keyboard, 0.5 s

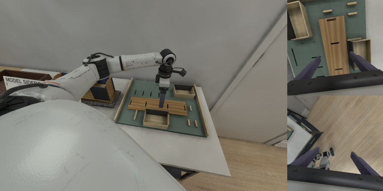R 455 239 -151, 0 100 0, 37 0 -93, 128. L 112 467 446, 2 100 -1, -16 -1 -99, 118. Base. Head 43 45. Camera 1360, 0 71 71, 100 0 0

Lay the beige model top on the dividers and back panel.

L> f10 s1
